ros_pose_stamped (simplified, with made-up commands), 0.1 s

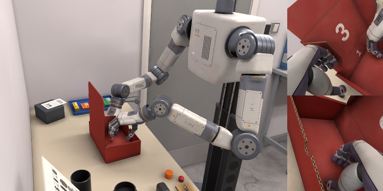R 487 -122 17, 1 0 -100, 69 73 1, 40, tips 15 21 123, 21 76 125, 4 76 125, -13 78 122, -27 80 109. L 495 48 133, 25 -16 -95, -82 48 -30, 46, tips 15 -16 124, 21 -76 125, 4 -78 125, -12 -78 121, -28 -80 109. Base. Camera 754 904 710, -34 -84 -41, -93 36 4
right_pose: {position: {x: 0.4865, y: -0.1217, z: 0.0167}, orientation: {x: 0.371, y: 0.929, z: 0.002, w: 0.002}}
right_gripper: {position: 0.0401}
right_thumb: {thumb_x: 0.0148, thumb_y: 0.0207, thumb_z: 0.1233}
right_index: {index_x: 0.0213, index_y: 0.0757, index_z: 0.1246}
right_middle: {middle_x: 0.0043, middle_y: 0.0760, middle_z: 0.1247}
right_ring: {ring_x: -0.0130, ring_y: 0.0781, ring_z: 0.1221}
right_little: {little_x: -0.0274, little_y: 0.0802, little_z: 0.1092}
left_pose: {position: {x: 0.4954, y: 0.0484, z: 0.1331}, orientation: {x: -0.491, y: 0.858, z: -0.133, w: 0.070}}
left_gripper: {position: 0.0464}
left_thumb: {thumb_x: 0.0152, thumb_y: -0.0157, thumb_z: 0.1244}
left_index: {index_x: 0.0213, index_y: -0.0762, index_z: 0.1252}
left_middle: {middle_x: 0.0038, middle_y: -0.0780, middle_z: 0.1253}
left_ring: {ring_x: -0.0124, ring_y: -0.0782, ring_z: 0.1213}
left_little: {little_x: -0.0277, little_y: -0.0802, little_z: 0.1093}
base: {forward: 0.0000, left: 0.0000, turn_left: 0.000}

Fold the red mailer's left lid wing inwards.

right_pose: {position: {x: 0.4841, y: -0.1247, z: 0.0036}, orientation: {x: 0.369, y: 0.930, z: -0.003, w: -0.001}}
right_gripper: {position: 0.0455}
right_thumb: {thumb_x: 0.0150, thumb_y: 0.0170, thumb_z: 0.1242}
right_index: {index_x: 0.0204, index_y: 0.0763, index_z: 0.1252}
right_middle: {middle_x: 0.0039, middle_y: 0.0771, middle_z: 0.1249}
right_ring: {ring_x: -0.0130, ring_y: 0.0783, ring_z: 0.1221}
right_little: {little_x: -0.0274, little_y: 0.0803, little_z: 0.1092}
left_pose: {position: {x: 0.5143, y: 0.0207, z: 0.1340}, orientation: {x: -0.591, y: 0.788, z: -0.136, w: 0.101}}
left_gripper: {position: 0.0475}
left_thumb: {thumb_x: 0.0154, thumb_y: -0.0156, thumb_z: 0.1239}
left_index: {index_x: 0.0222, index_y: -0.0790, index_z: 0.1252}
left_middle: {middle_x: 0.0037, middle_y: -0.0780, middle_z: 0.1258}
left_little: {little_x: -0.0272, little_y: -0.0796, little_z: 0.1093}
